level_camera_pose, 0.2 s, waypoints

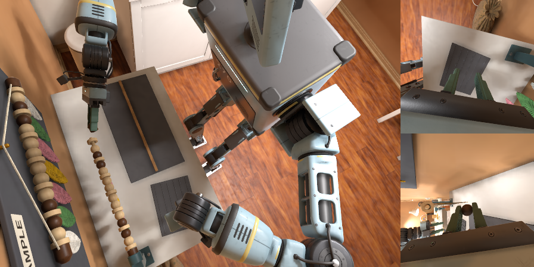R -198 770 307, -3 56 -83, -43 74 52, 24. L 98 812 41, 1 100 0, -90 1 -43, 36. Base. Camera 919, 17 92 36, 98 -19 0
R450693327497556417457574552024 L524703260501600500410501457036 B500500500

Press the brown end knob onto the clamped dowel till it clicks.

R450688326499544410466584542000
